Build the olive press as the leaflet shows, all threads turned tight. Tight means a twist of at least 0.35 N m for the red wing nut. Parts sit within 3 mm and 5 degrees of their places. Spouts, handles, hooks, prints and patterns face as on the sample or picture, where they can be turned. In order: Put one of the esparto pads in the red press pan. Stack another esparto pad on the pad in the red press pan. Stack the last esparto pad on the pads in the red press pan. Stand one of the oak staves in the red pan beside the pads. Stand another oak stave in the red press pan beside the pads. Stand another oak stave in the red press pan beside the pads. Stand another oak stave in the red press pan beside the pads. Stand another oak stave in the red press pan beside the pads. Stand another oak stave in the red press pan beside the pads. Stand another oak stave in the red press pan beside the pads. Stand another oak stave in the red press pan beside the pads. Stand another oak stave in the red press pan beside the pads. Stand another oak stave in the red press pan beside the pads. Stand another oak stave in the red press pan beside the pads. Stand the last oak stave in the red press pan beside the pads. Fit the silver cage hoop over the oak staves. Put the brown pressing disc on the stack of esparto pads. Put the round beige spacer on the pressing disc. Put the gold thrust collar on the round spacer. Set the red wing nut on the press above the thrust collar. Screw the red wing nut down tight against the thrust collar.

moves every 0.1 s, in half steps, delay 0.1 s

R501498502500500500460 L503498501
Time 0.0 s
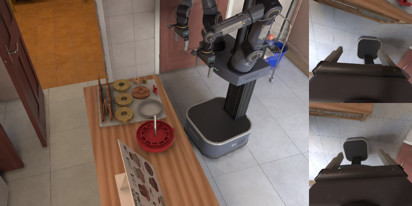C544 R540748642500600500456500590110e570650703 L566743566500600500456500590110e637651573

R487502498502498499460 L520490498
R465510495502494496460 L545478495
R441516490503490494460 L572464489
R424520488504488491460 L590454485
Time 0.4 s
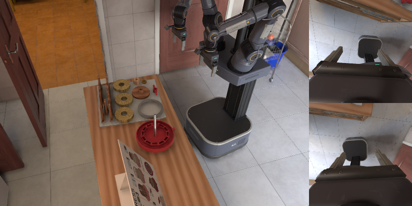C544 R535749641502600501453500588086e568651701 L573740565500600500456500590110e642651574

R416522486504488491500 L599450484
R413522485505486493500 L600452486
R411522486505486493500 L600450486
R409522486507486492500 L602450485
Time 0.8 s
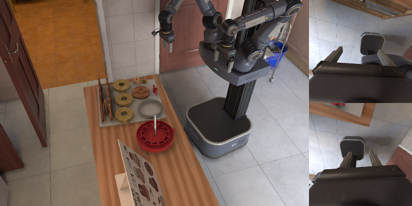C544 R516754638509599506445500583053e555657691 L593729561500600500456500590110e664651581

R412522488508486493500 L599450484
R412522488506486494500 L601450483
R427518489504488495500 L602450485
R442514492504492495500 L604450484
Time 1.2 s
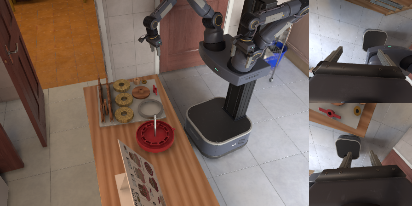C544 R497759635514598511437500577053e541668681 L614719558500600500456500590110e683657591

R465508495503494498500 L591454487
L570464490
L544478493
L520490498
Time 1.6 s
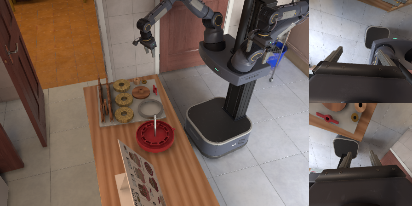C544 R491761634516598514434500575053e535675676 L631710555500600500456500590110e694664599

L505496501500500500500
hold
R501498502
hold
hold
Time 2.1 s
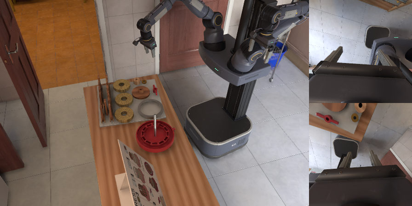C544 R491760634515598514434500575053e536675676 L632710555500600500456500590110e695664600

R501496502
L502498503
hold
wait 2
B502502500
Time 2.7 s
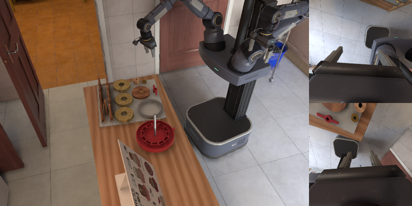C544 R491760634515598514434500575053e536675676 L632710555500600500456500590110e695665600

B508507501
B516514503
B524521505
B530527506
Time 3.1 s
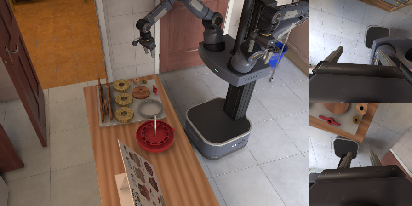C544 R489760630515598514433500575053e534675671 L631709551500600500456500590110e694664596

B536533506
B542538507
B547541508
B549543509
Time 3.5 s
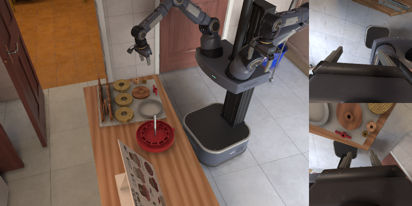C544 R482760608515598514432500573053e526675651 L626709532500600500454500589110e688664578

B551545509
B551546509
B550545509
R503498505 B549544509
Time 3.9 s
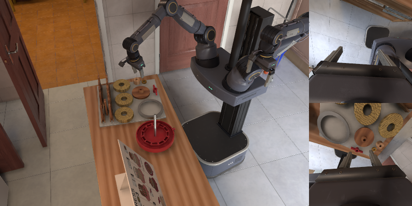C544 R473760577515598515430500572053e516675621 L618710505500600500452500588110e679664553

B545540508
B540536507
B535531506
B529525505
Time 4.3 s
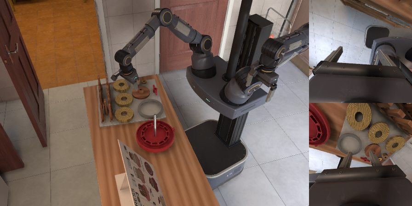C544 R465760549514598515428500570053e507675594 L612710480500600500450500586110e672665530

B522519504
B514513503
hold
hold
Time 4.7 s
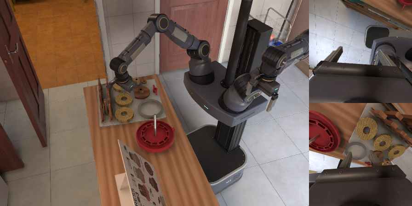C544 R461760535514598515428500569053e503675581 L609710468500600500448500586110e669665518

hold
hold
hold
hold
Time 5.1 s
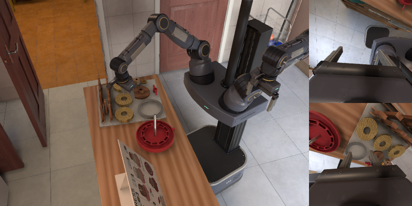C544 R462760535514598515428500569053e503675580 L610710468500600500448500586110e668665518

hold
hold
R502516499508490493500
R502534496514478488500
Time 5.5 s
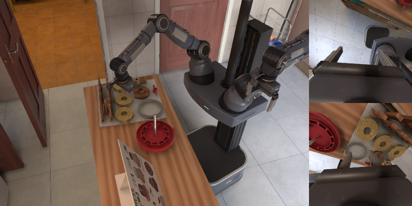C544 R461760535514598516427500568053e503675580 L609710468500600500448500586110e668665518

R503544494519472485500
R504542495520472486500
R503544498521472488500
R503542501521472488500
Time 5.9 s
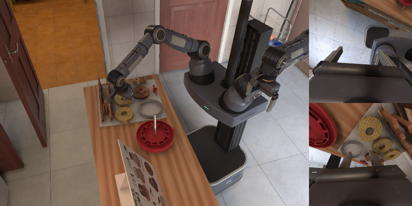C544 R462770533520592532415500553053e499686571 L609710468500600500448500586110e668664518

R501542502524472489500
R500542504525472490500
R499540510523472491500
R497538515524474493500
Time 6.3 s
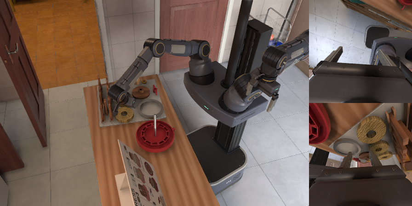C544 R462779534519583552406500534053e497698560 L609710468500600500448500586110e668665518

R498538520525472495500
R499538522523472496500
R498536524521474497500
R497530523520478498500
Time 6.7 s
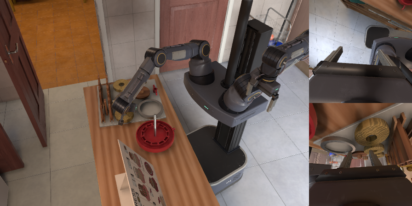C544 R461787537510572569401500514053e499708552 L609710468500600500448500586110e668665518

R499516514
R500506507504496500500
hold
R501500502
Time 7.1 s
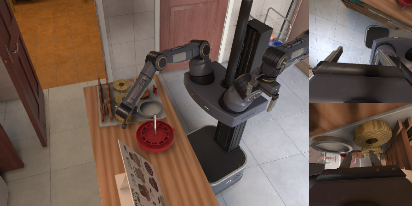C544 R461791540505567574400500506053e500712550 L609710468500600500448500586110e668665518

R501500502
R501514502
R501530502
R499534503
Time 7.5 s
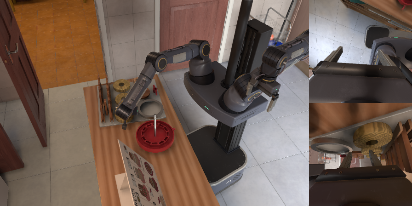C544 R461793540505567574400500506053e500713549 L609710468500600500448500586110e668665518

R499530503
R501518502
R501508502
hold
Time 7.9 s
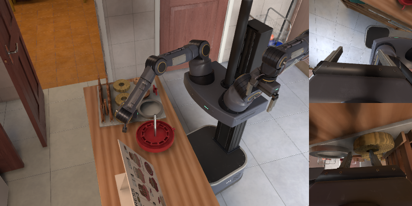C544 R461799540505567574400500506053e499718548 L609710468500600500448500586110e668665518

hold
R501498502498500501460
R501498502498500501460
R501498502500500500460
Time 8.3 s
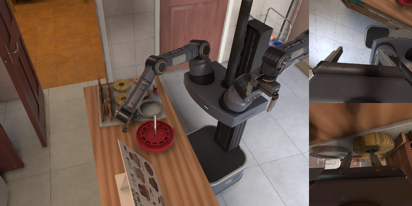C544 R461799540505567574400500506053e499718548 L609710468500600500448500586110e668665518

hold
R501500502500500500462
hold
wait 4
R501472502500496500500
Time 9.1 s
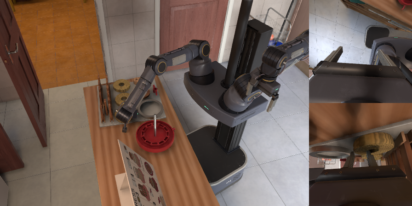C544 R461799540505567574400500506037e499718548 L609710468500600500448500586110e668665518

R501442502500492500500
R505416497500484500500
R515406489500478500500
R530408476500476500500
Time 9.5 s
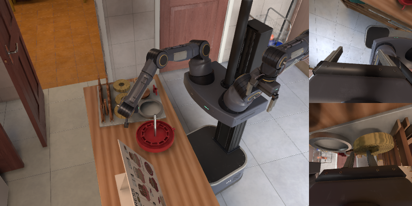C544 R461786539498567574400500497037e501708550 L609710468500600500448500586110e668665518

R545416465500476500500
R554424457501478502500
R557428455501478502500
R559430454500478500500
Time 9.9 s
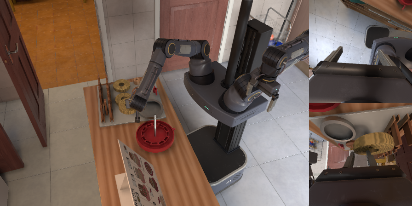C544 R471769531485567573402500480037e510692549 L609710468500600500448500586110e668665518

R559430454500478500500
R557432455500478500500e539466496
R560434452500478500500
R563438450500476500500
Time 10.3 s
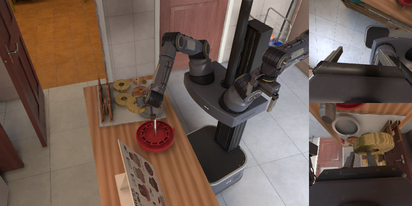C544 R483754520473567569407500464037e520683548 L610710468500600500448500586110e668665518

R567444448500476500500
R570466446500476500500
R570486446500478500500
R557508455500480500500
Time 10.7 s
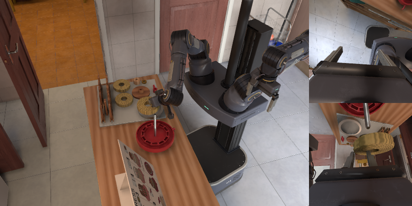C544 R498745508461567563415500448037e530678545 L610710468500600500448500586110e668665518

R537520472500486500500
R517518490500492500500
R506506499
hold
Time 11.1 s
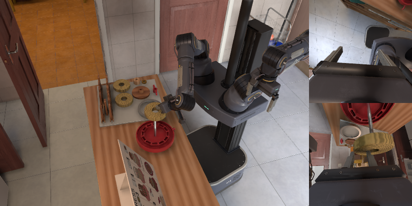C544 R504748503456567560420500440037e535680541 L609710468500600500448500586110e668665518

hold
R498512504498496504500
R498528504496494505500
R499552505496496505500
R499572503
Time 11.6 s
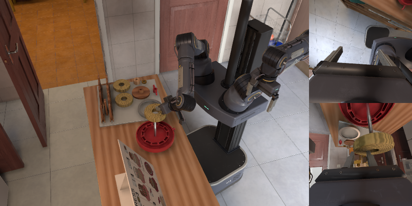C544 R504751503453567558421498438037e535680541 L609710468500600500448500586110e668665518

R499584503
R499586503500500500500
R499586503
R501584502
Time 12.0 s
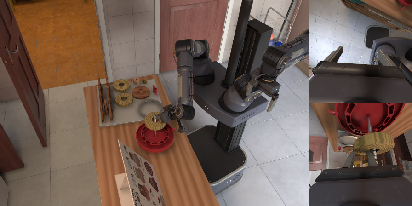C544 R504768503452567557422497438037e534688536 L609710468500600500448500586110e668665518

R501568502
R501552502
R501526502
R501508502
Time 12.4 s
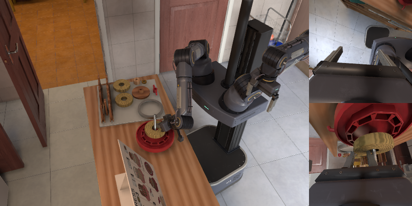C544 R504784503452567557422497438037e533696531 L609710468500600500448500586110e668665518

hold
hold
R502506499500504496500
R501514497498508489500
